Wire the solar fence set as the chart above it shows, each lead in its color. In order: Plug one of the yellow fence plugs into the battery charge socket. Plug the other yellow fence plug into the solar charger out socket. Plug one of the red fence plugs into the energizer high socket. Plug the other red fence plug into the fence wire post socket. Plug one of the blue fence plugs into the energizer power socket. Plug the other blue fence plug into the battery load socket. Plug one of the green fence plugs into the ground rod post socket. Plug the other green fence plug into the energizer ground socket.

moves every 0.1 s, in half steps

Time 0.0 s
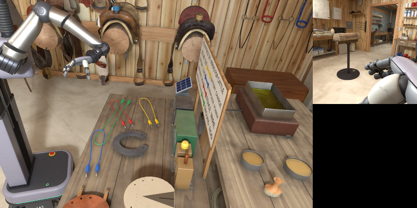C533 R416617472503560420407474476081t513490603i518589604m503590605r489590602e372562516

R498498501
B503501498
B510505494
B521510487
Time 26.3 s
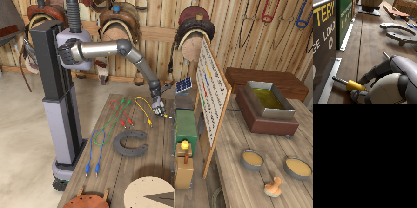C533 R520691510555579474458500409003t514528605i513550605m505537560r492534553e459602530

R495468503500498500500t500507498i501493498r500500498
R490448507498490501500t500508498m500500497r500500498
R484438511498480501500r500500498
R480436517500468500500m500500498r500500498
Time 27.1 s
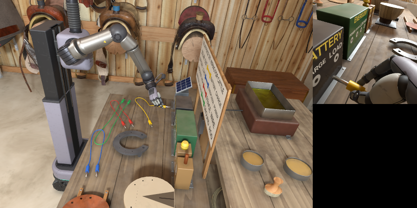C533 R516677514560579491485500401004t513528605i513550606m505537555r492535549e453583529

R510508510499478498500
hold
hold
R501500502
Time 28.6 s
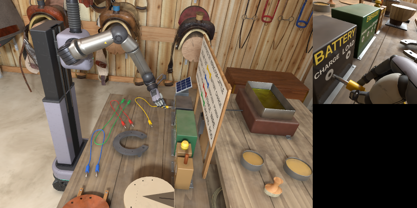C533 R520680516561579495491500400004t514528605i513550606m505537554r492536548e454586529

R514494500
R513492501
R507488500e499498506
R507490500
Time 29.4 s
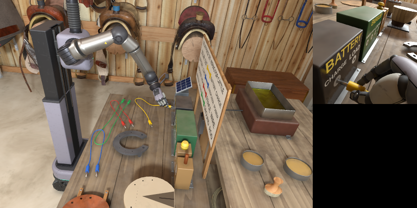C533 R524678515561579495491500400004t513528605i513550606m505537554r492536548e454586530

R502500503t503510497i501491497
R508502504t503516494i502485494
R513502505t504521491i504480491
R519502503t505525490i505476489m500500499
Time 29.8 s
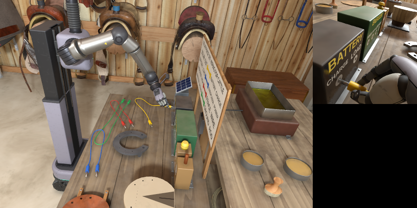C533 R525678516561579495491500400002t513529604i513550605m505537554r492536548e455587530

R526502502t506527487i506473486r500500499
R530502501t506530485i507470483
R536502502t507533482i507467480
R533502501t507536479i508464477
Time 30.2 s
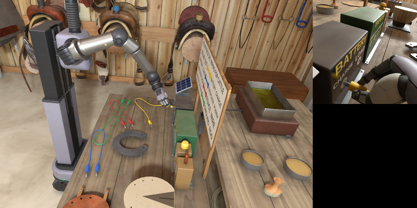C533 R527678516561579494491500400001t511530604i513550605m505537553r492536547e455589529

R539504500t506535479i508464476
R542504500t507535479r500501500
R537508501
hold
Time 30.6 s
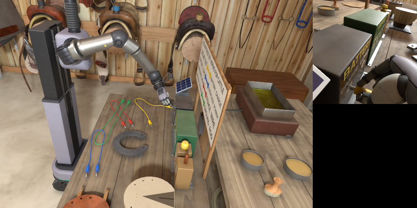C533 R529677516561579494490500400000t504532602i513548605m505537553r492537547e456591529

R519510499
R513510498
R510510498
hold
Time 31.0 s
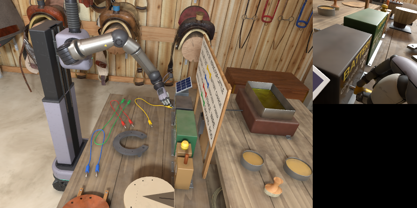C533 R529677516561579494491500400000t504532602i514548605m505537553r492537547e456590529

hold
hold
Rt506519493i503481491
Rt499500500i499500500
Rt500499500i500502500
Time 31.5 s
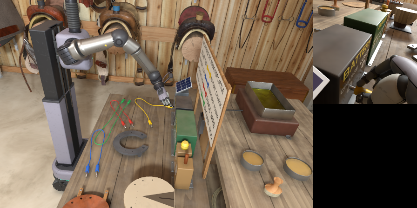C533 R530677516561579494491500400001t502529603i514549605m505537553r492537547e456590529

Rt501498500i500503500
R507508500t502498500i500504500
Rt504492500i500507500m500500502r500499502
Rt507491501i499508500m500499504r500499504
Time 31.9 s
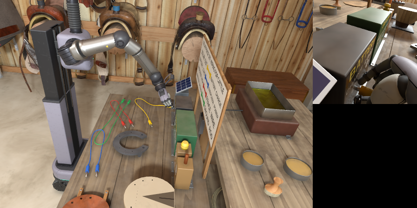C533 R531678515561579495491500400010t506524603i514555605m505537554r492536548e456591529

Rt507493501i499505500m500500505r500499504
Rt505497501m500500505r500499505
Rm500500505r500499504
Rm500500502r500499504
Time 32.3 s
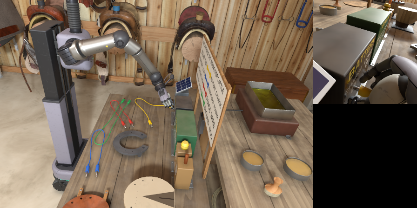C533 R531678515561579495491500400016t512519604i513559605m506537560r492535554e456591529

Rt501501500m500500502r500499502
R497494502
R497488502
R494482502m500500501
R492478503
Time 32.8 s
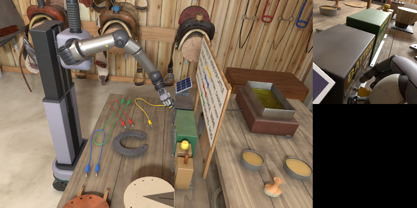C533 R531677515561579495491500400016t512519604i513559605m506537562r492534555e456590529

R485480503499500496500
R475484503498500487500
R465490502498498480500
R460492501497498475500
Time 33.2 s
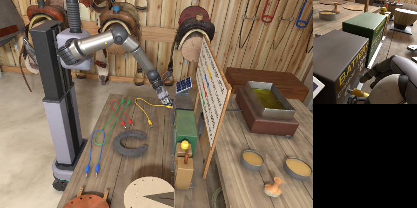C533 R528674516566575495492500400016t512520604i513559605m506537562r492534555e454586530

R460492501499498474500
R460492501499498474500
R460492501499498474500
R459492504497498475500
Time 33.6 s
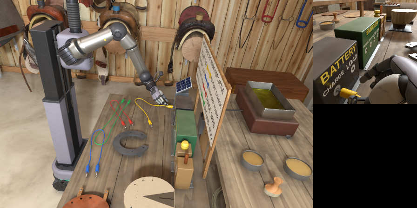C533 R521673516577564495493500400016t512520604i513559605m506537562r492534555e452583533

R459492504497498475500
R461492503499498474500
R467494501500498478500e500502517
hold
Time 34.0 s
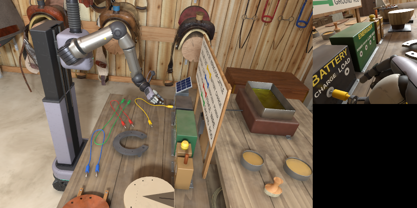C533 R515671516585552496495501400016t512520604i513559605m506537562r492534555e452582536

hold
hold
R498498501
hold
R501498502
